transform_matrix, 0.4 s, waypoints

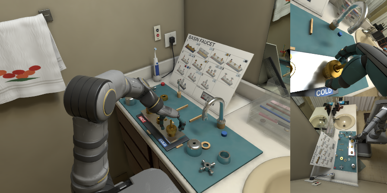R 225 -348 73, 1 0 -100, -62 -78 -1, 54, tips 10 6 104, 21 71 105, 6 73 105. Base. Camera -302 -14 630, 77 -35 -54, -47 -87 -11
matrix: 0.782 -0.623 0.009 0.225 -0.623 -0.782 0.001 -0.348 0.006 -0.007 -1.000 0.073; gripper: 0.054; thumb: 0.010 0.006 0.104; index: 0.021 0.071 0.105; middle: 0.006 0.073 0.105
base: 0.000 0.000 0.000

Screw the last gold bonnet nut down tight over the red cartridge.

matrix: 0.859 -0.512 0.008 0.252 -0.512 -0.859 -0.010 -0.361 0.012 0.004 -1.000 0.108; gripper: 0.055; thumb: 0.012 0.005 0.104; index: 0.020 0.073 0.105; middle: 0.005 0.073 0.105
